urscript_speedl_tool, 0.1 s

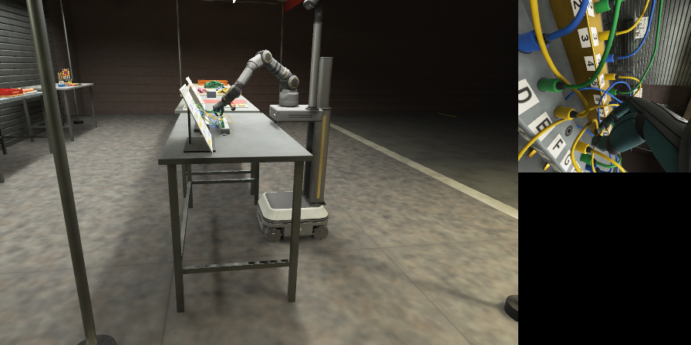R -249 304 2120, -2 77 64, -100 1 -4, 3, tips 12 27 105, 14 48 106, 5 37 54. Base. Camera 1203, 1 31 95, 100 -2 0

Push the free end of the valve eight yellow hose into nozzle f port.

speedl(in_tool([-0.087, 0.002, -0.116, -0.01, 0.31, 0.48]), a=5)
rq_move(255)
set_thumb([0.000, 0.000, 0.000])
set_index([0.000, 0.000, 0.000])
set_middle([0.000, 0.000, 0.000])
set_base([0.000, 0.000, 0.00])
